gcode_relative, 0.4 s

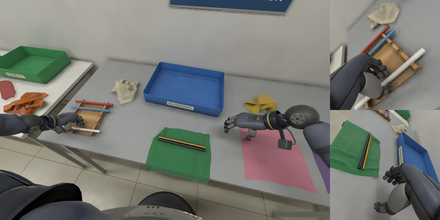R 442 -242 122, 0 0 -100, 38 92 0, 60, tips 15 9 124, 21 84 125, 4 84 125, -13 84 121, -28 87 109. L 395 523 29, 0 0 -100, -99 11 0, 23, tips 15 -28 125, 21 -66 126, 4 -66 125, -13 -66 122, -28 -68 110. Base. Head 10 52. Camera 124 13 641, 60 11 -79, 17 -98 0

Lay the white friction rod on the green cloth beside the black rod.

T1 G91 G1 X0.0 Y0.0 Z0.0 A0.0 B0.0 C0.0 S59.8
T2 G91 G1 X0.0 Y0.0 Z0.0 A0.0 B0.0 C0.0 S12.2
T2 M100 (thumb) -0.2 -4.3 0.0
T2 M100 (index) 0.0 6.1 0.0
T2 M100 (middle) 0.0 5.1 0.0
T2 M100 (ring) 0.0 5.9 0.0
T2 M100 (little) 1.0 6.2 0.0
